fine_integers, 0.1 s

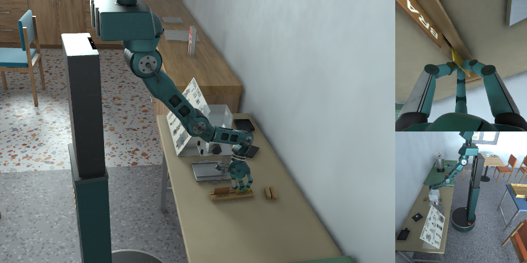R 543 -22 53, 34 -5 -94, 87 39 30, 6, tips 0 -12 152, 10 6 153, -8 5 153. Base. Camera -217 -1136 1114, 36 78 -51, 93 -37 8
54282,-2180,5319,15684,23448,2190,579,0,-1187,15227,1049,606,15350,-832,480,15324,0,0,0

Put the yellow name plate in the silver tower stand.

54309,-2277,5411,15683,23448,2188,48,0,-487,15027,49,5,14850,-132,80,14824,-1,0,-4
